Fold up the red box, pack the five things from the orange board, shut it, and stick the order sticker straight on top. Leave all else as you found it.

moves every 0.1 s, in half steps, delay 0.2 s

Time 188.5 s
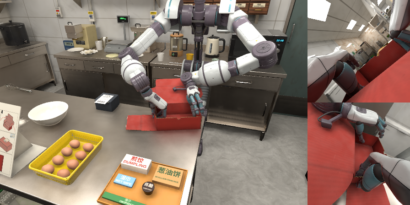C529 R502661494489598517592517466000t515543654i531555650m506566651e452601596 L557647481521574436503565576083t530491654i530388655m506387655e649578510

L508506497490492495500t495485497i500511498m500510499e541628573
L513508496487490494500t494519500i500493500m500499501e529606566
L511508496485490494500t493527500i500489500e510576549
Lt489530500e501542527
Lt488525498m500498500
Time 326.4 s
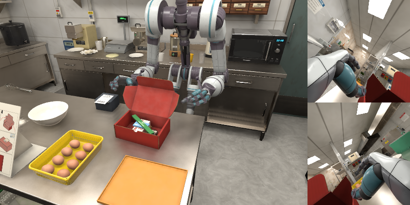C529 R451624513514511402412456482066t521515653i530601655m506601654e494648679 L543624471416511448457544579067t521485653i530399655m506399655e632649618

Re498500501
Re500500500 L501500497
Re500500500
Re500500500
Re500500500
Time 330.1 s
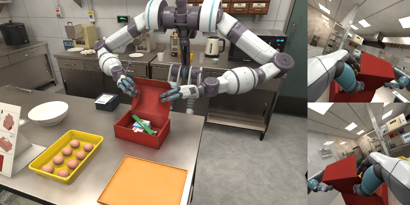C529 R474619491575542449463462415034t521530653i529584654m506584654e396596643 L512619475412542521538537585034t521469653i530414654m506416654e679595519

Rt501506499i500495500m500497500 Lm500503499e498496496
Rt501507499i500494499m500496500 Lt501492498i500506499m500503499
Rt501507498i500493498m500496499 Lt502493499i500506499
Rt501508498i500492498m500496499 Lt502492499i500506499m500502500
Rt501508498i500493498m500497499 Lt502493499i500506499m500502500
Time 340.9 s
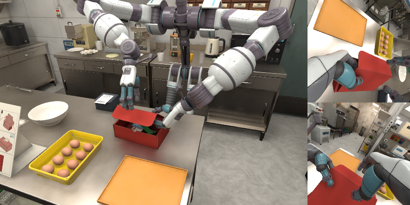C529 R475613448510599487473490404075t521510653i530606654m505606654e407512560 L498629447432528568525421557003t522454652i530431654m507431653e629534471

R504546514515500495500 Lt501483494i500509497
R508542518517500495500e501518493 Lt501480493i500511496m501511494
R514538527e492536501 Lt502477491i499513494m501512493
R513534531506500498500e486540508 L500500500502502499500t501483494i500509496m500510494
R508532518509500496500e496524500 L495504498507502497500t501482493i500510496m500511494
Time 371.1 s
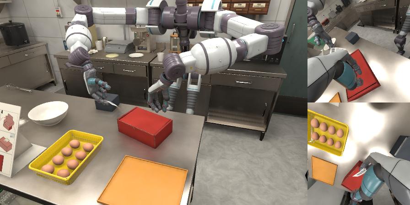C529 R439612470582523448480597513049t522511653i522606654m509555592e384531602 L508625459513599489580483442013t521459653i530426655m505425655e625547470

R552500484499494498500i499500501
R556506484499494498500
R559502485497496499500i499499500
R557500486497496499500
R557502486499494498500e512494467
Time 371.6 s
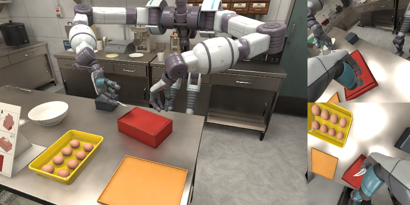C529 R452611466585522451481598511049t522511653i521606655m509555592e386530595 L509625459514599490579483442013t521459653i530426655m505425655e628547471

R557504486499494498500
R556502484499496498500
R555504485499496498500
R553504486499496498500
R547508488499496498500
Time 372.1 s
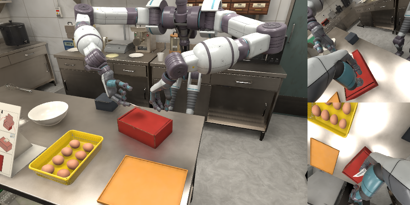C529 R467611463587520455482598509049t522511653i521605655m509555592e389529586 L509625459514599490579483442013t521459653i530426655m505425655e628547471

R541510489499496498500
R533514490e512504473
R529516492497498499500i501501500e511502476
R519510494e507502486
Re502504495
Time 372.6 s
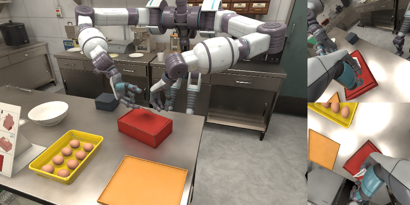C529 R478613460589519457483598508049t522511653i521605655m509555592e392531579 L509625459514599490579483442013t521459653i530426655m505425655e628547471

R500498500500500500500
R499500503
hold
Ri499500500
hold
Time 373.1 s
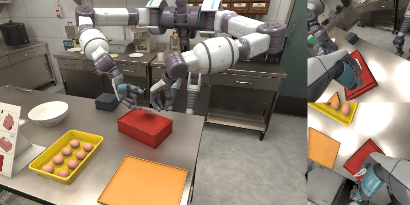C529 R480614459589518458483598507049t522511653i522606655m509555592e393531577 L509625459514599490579483442013t521459653i530426655m505425655e628547471

hold
hold
hold
R502504504501498502500i500499500
R502508504504498500500
R494516492512498493500
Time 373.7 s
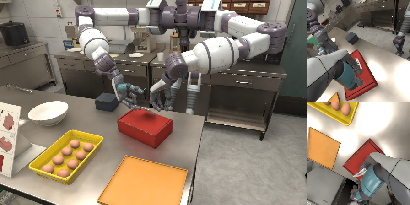C529 R480614459589518458483598507049t522511653i521606655m509555592e393531577 L509625459514599490579483442013t521459653i530426655m505425655e628547471

R484524479523498483500 L496502502
R479530472528498479500 L478510510
R478532470529500477500 L459516520
R482532473529500477500e520570470 L448520527
R483534477530500478500e524580470 L447520529
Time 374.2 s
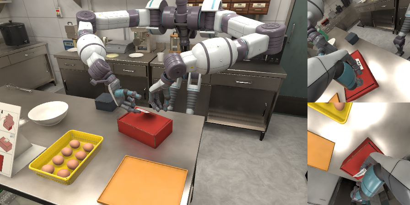C529 R477619456591515462493597523049t522511653i521605655m509555592e395538572 L507626460514599490580483442013t521459653i530426655m505425655e626547471

R484536479528500479500i501500499e529580470 L447520529
R487534480526500480500e530572469 L451516528
R493524488518500486500e522548480 L470512517
L489506505
hold
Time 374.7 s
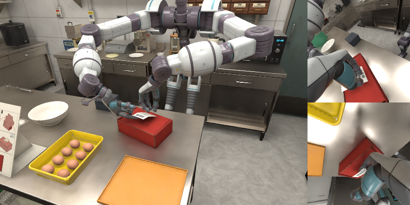C529 R473628451593507465511588547049t522511653i522605654m509555592e402557564 L494631468514598490579483442013t521459653i530426655m505425655e614550469

Ri500500501
R501504502i499500501
Ri499500501
hold
L499502498
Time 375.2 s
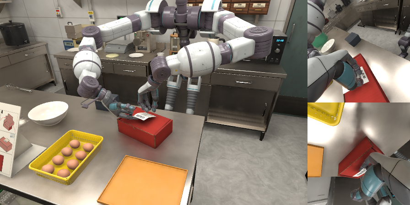C529 R473628450593507465512587548049t522510653i521605655m509555592e403559563 L493631468514599490579483442013t521459653i530426655m505425655e613551468

hold
hold
hold
L500500500
L498512501
R500502500e500510504 L497534503
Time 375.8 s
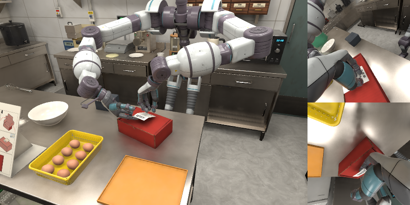C529 R473628450593507465512587548049t522510653i521605655m509555592e403559563 L493632467514599490579483442013t521459653i530426655m505425655e613551468

R500504500e501518506 L497546503
R500506500e501520506 L499540503
R499504498i501500499e500514504 L497524497
R500506500 L495518493
R500504500 L493512488
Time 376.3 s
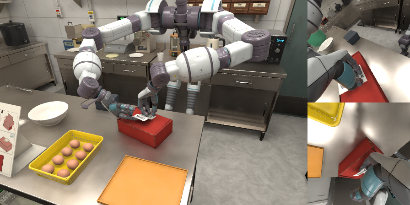C529 R473629450593507465512587548049t522510653i521605655m509555592e403562564 L492639468514599490579483442013t521459653i530426655m505425655e612554469

L489512481
L486514478i500497501e482500499
L486516478m500499501
Ri499502501 L491516480i500494502m500497502
Li500493502
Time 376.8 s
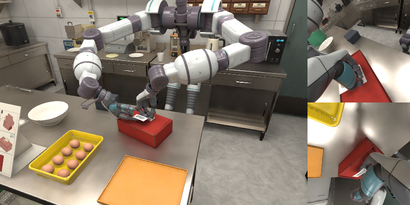C529 R473629451593507465512587547048t522510653i522604654m509555592e403563564 L490640466513599490579484441010t521459653i530430653m506428653e609556469

Li501491503
Ri499501500 Li501490503m499495503
hold
R498502496i500499500 Li500489503m499495503
Li500489503m499495502
